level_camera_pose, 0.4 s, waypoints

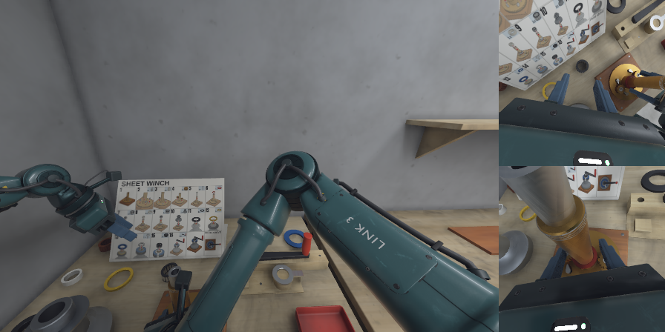R -153 439 250, -29 64 71, 93 0 38, 62. L -330 318 369, 36 87 34, 69 -1 -72, 46. Base. Head -18 19. Camera 541, 0 33 94, 100 0 0
R462610313471564571593500538062 L417580342536587534569499428046 B500500500 E500500

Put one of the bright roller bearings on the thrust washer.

R460574315469564570592500540062 L426564338
